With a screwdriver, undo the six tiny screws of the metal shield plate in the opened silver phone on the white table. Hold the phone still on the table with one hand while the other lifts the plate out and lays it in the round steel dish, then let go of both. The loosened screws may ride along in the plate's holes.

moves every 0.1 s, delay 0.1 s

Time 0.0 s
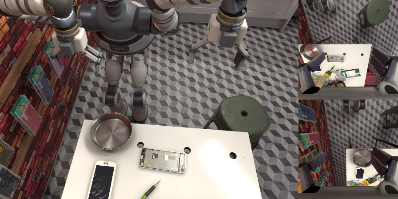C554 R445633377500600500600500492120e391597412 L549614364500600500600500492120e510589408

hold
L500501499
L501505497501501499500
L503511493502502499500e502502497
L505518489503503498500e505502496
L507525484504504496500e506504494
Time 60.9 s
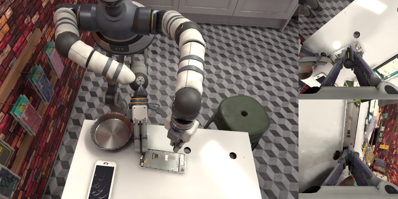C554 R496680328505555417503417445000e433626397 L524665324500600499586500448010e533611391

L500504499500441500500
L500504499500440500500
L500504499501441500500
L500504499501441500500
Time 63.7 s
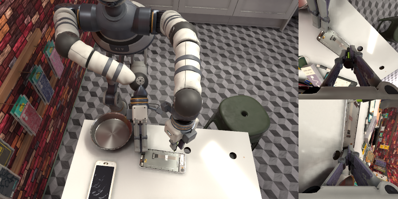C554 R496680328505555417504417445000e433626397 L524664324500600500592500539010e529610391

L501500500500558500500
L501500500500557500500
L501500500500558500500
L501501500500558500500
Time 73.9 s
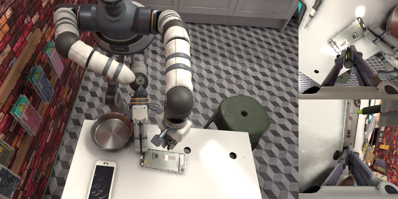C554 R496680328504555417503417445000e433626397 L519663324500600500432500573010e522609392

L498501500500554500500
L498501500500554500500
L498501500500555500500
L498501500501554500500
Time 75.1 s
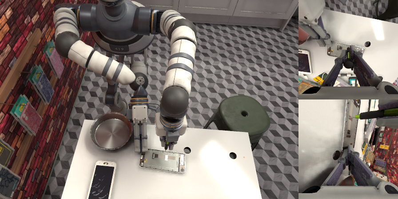C554 R496680328505555417504417445000e433626397 L517664325500600500600500500010e527608392

L499501500500555500500
L499501500500554500500
L499501500501554500500
L499501500501555500500
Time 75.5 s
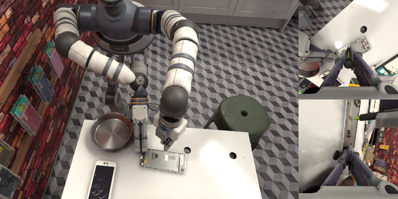C554 R496680328505555417504417445000e433626397 L516664325500600500564500423010e529609391

L500501500500555500500
L500501499499554500500
L499501499500554500500
L498501499500554500500
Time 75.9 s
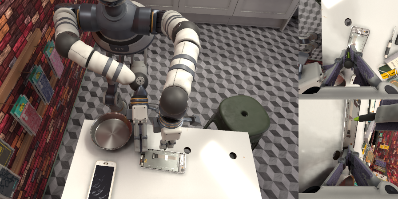C554 R496680328505555417504417445000e433626397 L516664325500600500501500400010e531610391

L499501499500555500500
L499501499500554500500e505506498
L499501499500554500500
L500501499500554500500
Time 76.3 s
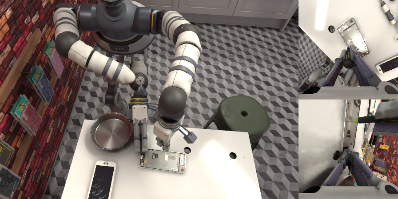C554 R496680328505555417504417445000e433626397 L516664325500600500431500428010e532612391

L500502499500551500500
L500502499500533500500
L500502499500514500500
L500503499
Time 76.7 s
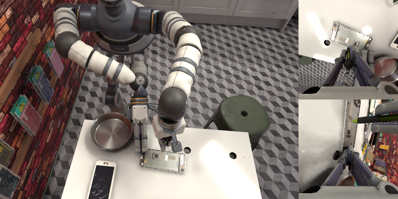C554 R496680328505555417504417445000e433626397 L516665325500600500403500478010e533613390

L500504499
hold
L500505499
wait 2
L500504499500477500500
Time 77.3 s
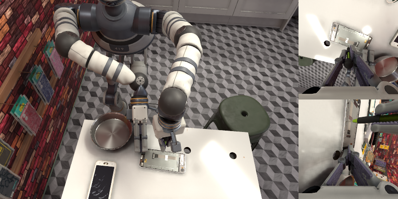C554 R496680328505555417503417445000e433626397 L516665325500600500402500479010e533613390

L500504500500456500500
L500504500500446500500
L500504500500445500500
L500504500501443500500
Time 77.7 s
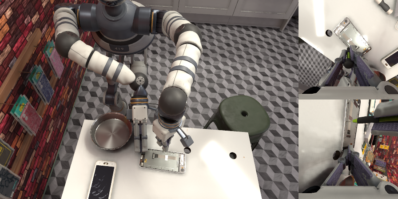C554 R496680328505555417503417445000e433626397 L516665325500600499430499428010e532612391

L500504500501444500500
L499504500501444500500
L499504500500444499500e498499500
L499504500500443499500
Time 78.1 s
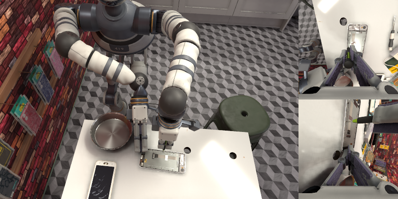C554 R496680328504555417503417445000e433626397 L515665325500600500501500400010e531610391

L500504500500444500500
L500504499501444501500
L500504499501444500500
L499504499501444500500
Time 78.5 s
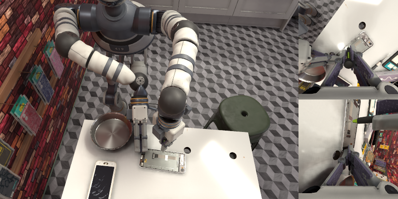C554 R496680328504555417503417445000e433626397 L515665325499600500572500431010e530610392

L499504499500444499500
L499504499500444500500
L499504499500443500500
L500504499500443500500
